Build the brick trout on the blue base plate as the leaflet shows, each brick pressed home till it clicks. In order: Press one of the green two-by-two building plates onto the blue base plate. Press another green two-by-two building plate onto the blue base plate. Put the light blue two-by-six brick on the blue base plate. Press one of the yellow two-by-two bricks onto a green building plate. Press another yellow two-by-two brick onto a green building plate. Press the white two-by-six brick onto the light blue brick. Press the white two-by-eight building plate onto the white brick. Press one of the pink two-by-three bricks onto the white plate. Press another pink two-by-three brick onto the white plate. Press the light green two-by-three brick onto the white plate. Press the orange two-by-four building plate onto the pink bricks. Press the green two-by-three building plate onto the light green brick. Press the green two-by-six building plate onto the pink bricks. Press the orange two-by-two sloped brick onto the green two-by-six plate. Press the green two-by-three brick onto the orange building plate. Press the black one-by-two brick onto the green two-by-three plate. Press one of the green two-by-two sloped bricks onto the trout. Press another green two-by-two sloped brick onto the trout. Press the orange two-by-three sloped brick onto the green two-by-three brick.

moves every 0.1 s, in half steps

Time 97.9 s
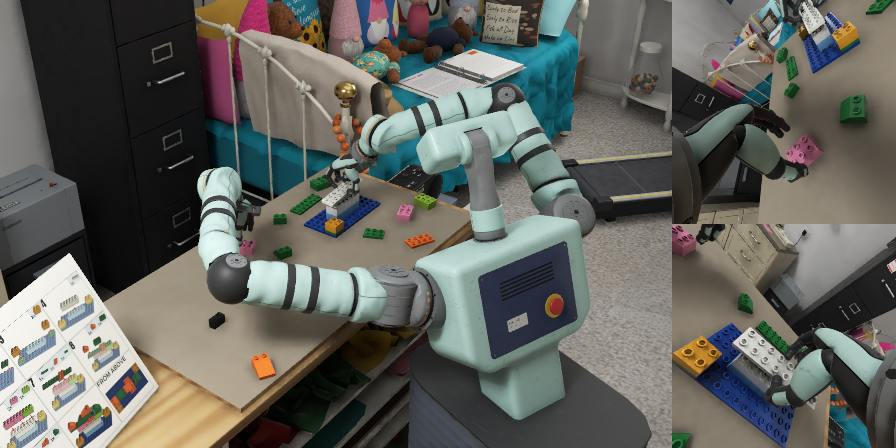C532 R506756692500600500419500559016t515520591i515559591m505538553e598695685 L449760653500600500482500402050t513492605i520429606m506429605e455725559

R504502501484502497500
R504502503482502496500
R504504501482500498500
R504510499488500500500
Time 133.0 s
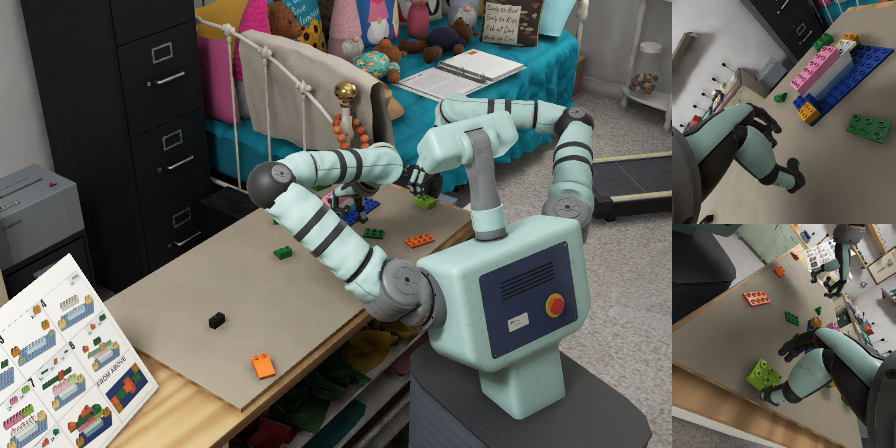C532 R558760703500600500426500433050t513508605i520571605m505570605e644717701 L508751653500600500581499442028t513488590i513433591m505464563e472694590

R500498498500494500500
hold
hold
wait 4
R501510496t500505500i500494500m500494500
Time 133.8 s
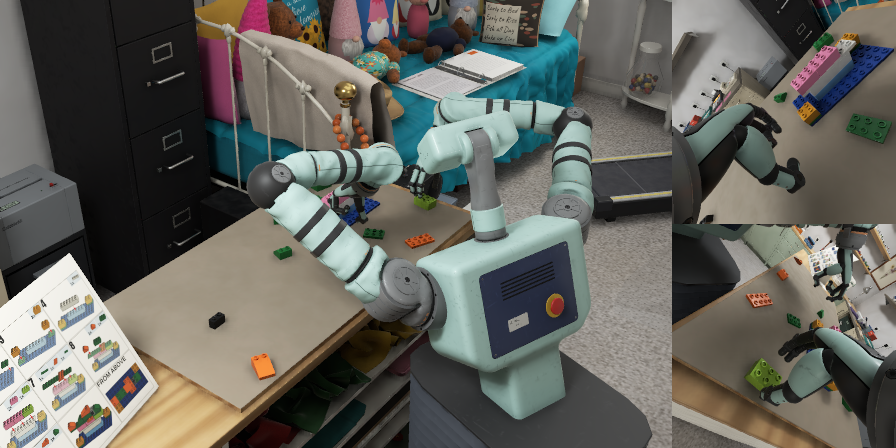C532 R558760703500600500428500431050t513508605i520571605m505570605e643717701 L508751653500600499581499442028t513488590i513433591m505464563e472694590

R503522496500498498500t500511500i500489500m500489500
R503526496t500512500i500488500m500488500
R501524496t500511500i500489500m500489500
R500516498t500504500i500495500m500495500
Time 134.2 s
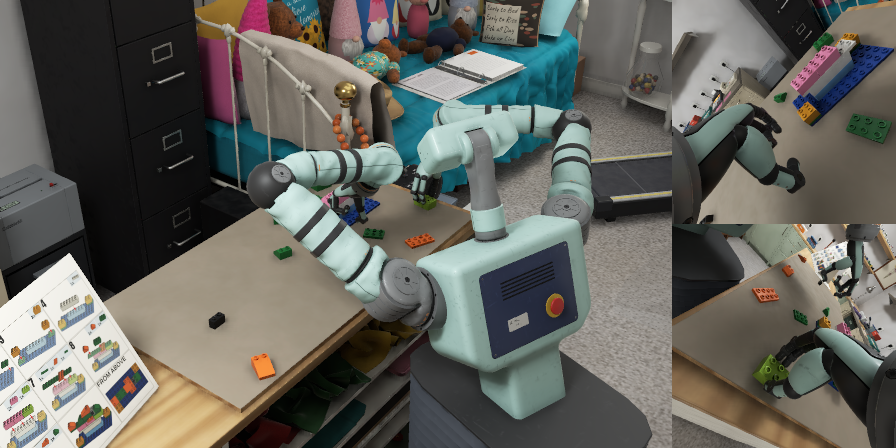C532 R558766703501600500428500430028t513519605i520559606m505559605e643720702 L508751653500600499581499442028t513488590i513433591m505464563e472694590

R500508498t500499500i500499500m500499500
R502506500t500506499i499497499m500497499
R502502500t501512497i499495498m500495498
Rt501515496i499493498m500493497
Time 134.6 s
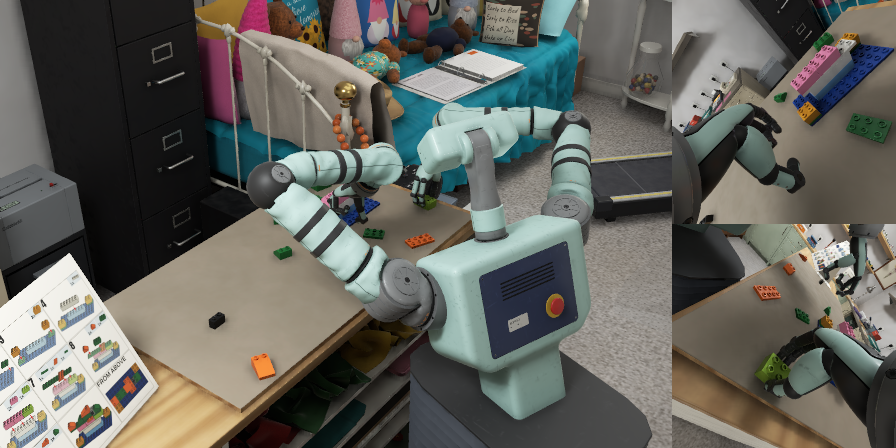C532 R558767703501600500428500430028t513518605i520559606m506559606e643720702 L508751653500600499581499442028t513488590i513433591m505464563e471694590

hold
Rt501514497i499492499m499492498
hold
hold
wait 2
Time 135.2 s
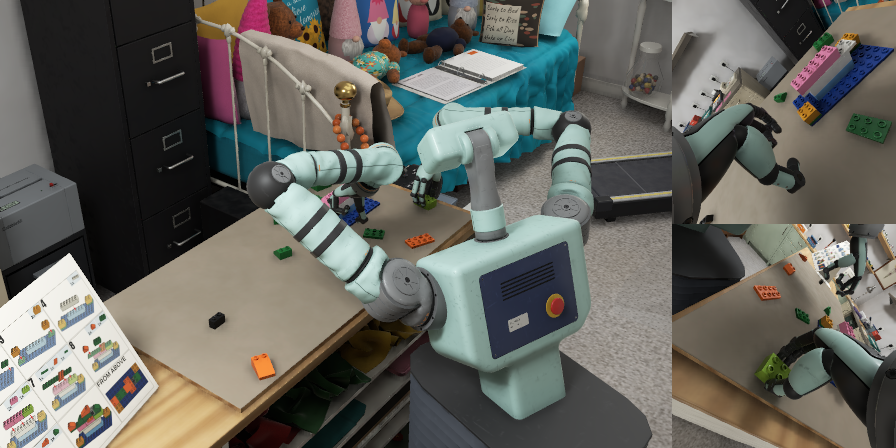C532 R558767703501600500428500430027t513519605i520558606m505558605e643720702 L508751653500600499581499442028t513488590i513433591m505464563e472694590

R498480498502502500500 L516500501500504500500
R494462499502508500500 L534500505500510500500
R478458500500524500500 L552502506500516500500
R458462498500540500500 L567506509500522500500
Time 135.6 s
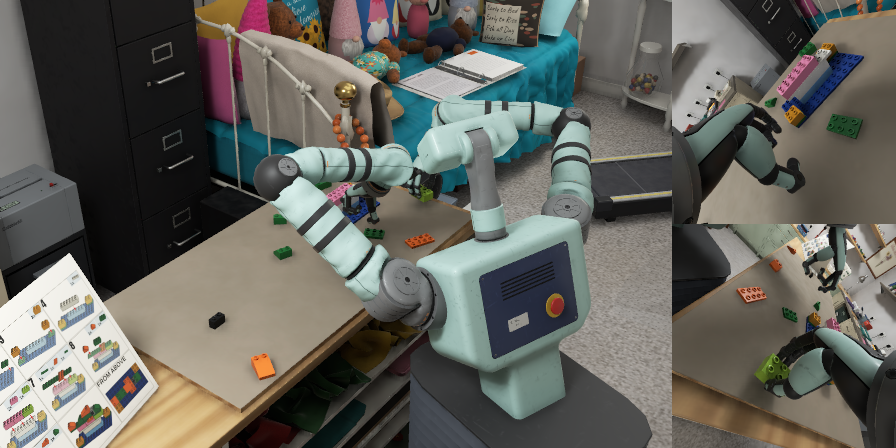C532 R556762703501600500423501437027t513519605i520558606m505558606e642718701 L515752654500600499577499436028t513488590i513433591m505464563e474693595

R442464497500552500500 L581512514502526498500
R433464499500562502500 L591516516502528498500
R429466498502566502500e460456488 L595522515500530498500
R429466496502566502500e451446482 L595524515500530498500
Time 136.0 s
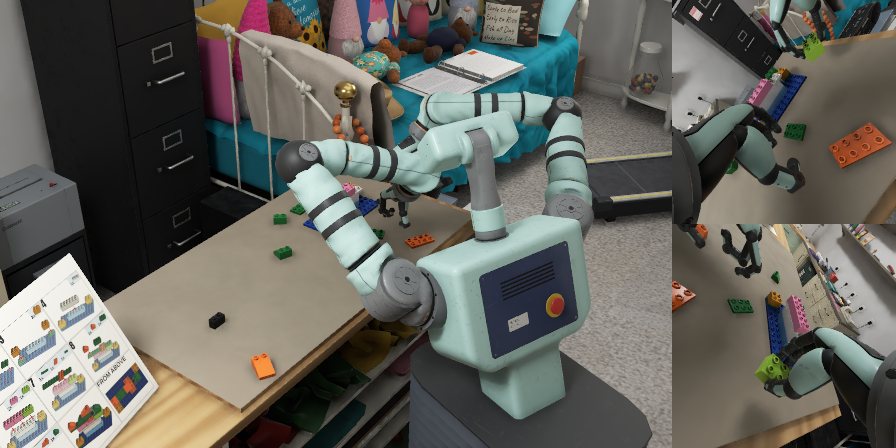C532 R542755703501600500403501476027t513519605i520558606m505558606e635710700 L534756658500600499562500421028t513488590i513433591m505464563e484692608

R427468496502566502500 L581524512500528498500
R427472498502566500500 L566522509500522498500
R427476498502566500500 L546516507502516498500e517522536
R429478496504564503500 L530510504502510498500e507522526
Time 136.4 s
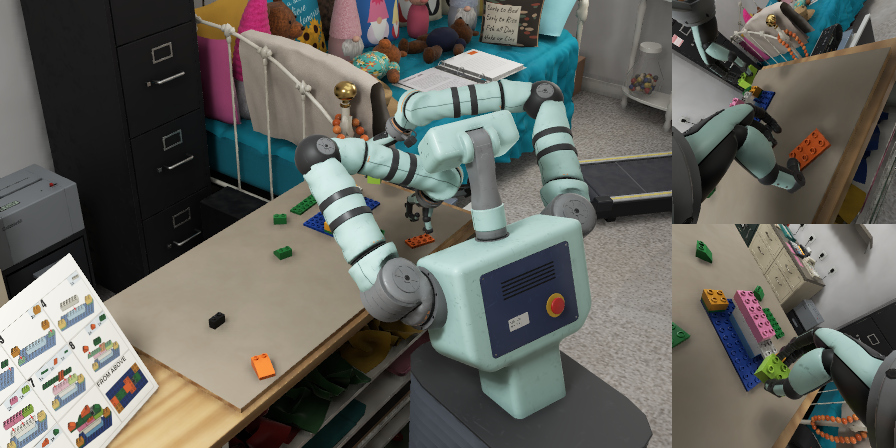C532 R524749703501600499405501532027t513519605i520558606m505558606e621697693 L550762660500600500547500412028t513488590i513433591m505464563e493694618

R440484496504556503500 L515504499
R451488498502546500500 L505498497500502498500
R468498498502530500500e447480469 L500496498
R482510496502518500500e465492481
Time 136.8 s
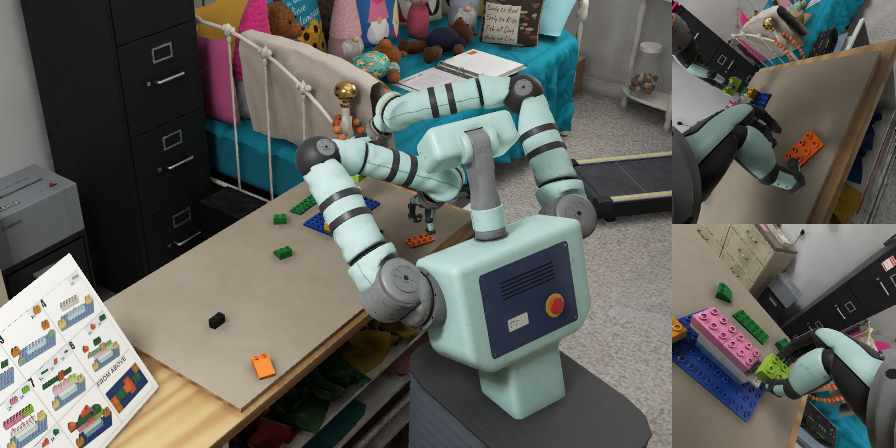C532 R514748703501600500419501558027t513519605i520558606m505558606e607690684 L551762660500600500546499411028t513488590i513433591m505464563e493696620

hold
R498502498
R500496500502500502500
hold
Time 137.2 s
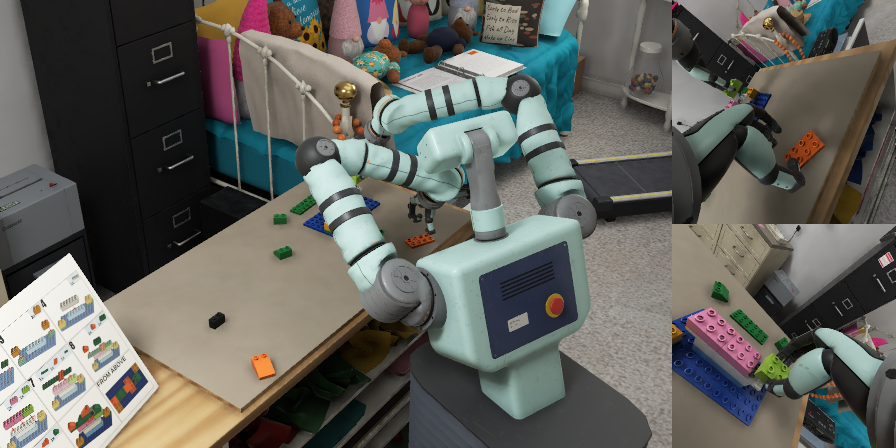C532 R514749704500600500420500560027t513519605i520558606m505558606e606690683 L551762661501600500546499411028t513488590i513433591m505464563e493696620

hold
hold
hold
R501500496500498502500
R501502494497498504500
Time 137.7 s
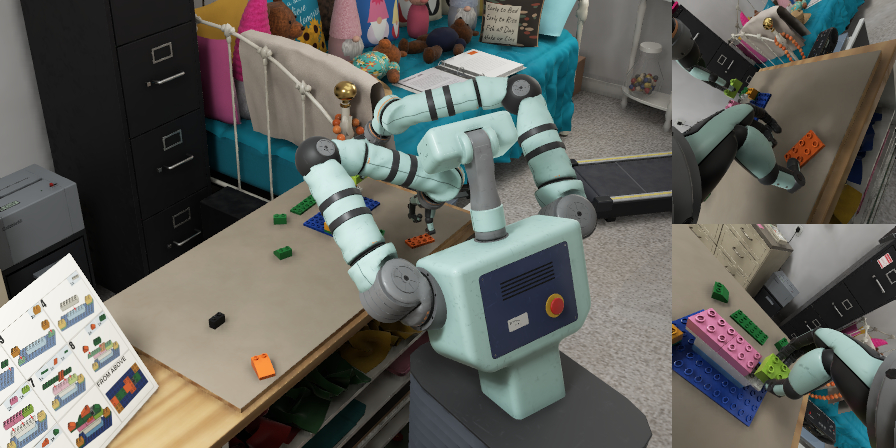C532 R514749703500600500420500560027t513519605i520558606m505558606e606690684 L551762660501600500546499411028t513488590i513433591m505464563e493696620

R501510494
R501518494
R499518496
R498512498t500514497
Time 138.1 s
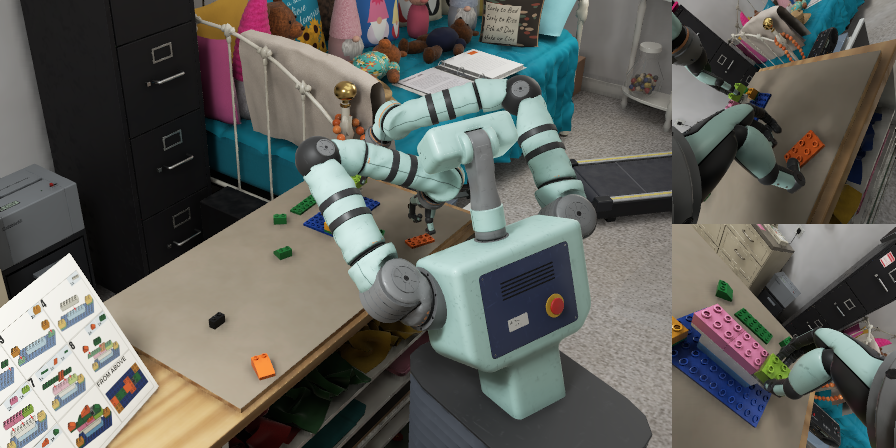C532 R513752703498600499419499559027t513519605i520558606m505558606e606691684 L551762660501600500546499411028t513488590i513433591m505464563e493696620

R498506500
R498502500
R500500498
R503500496
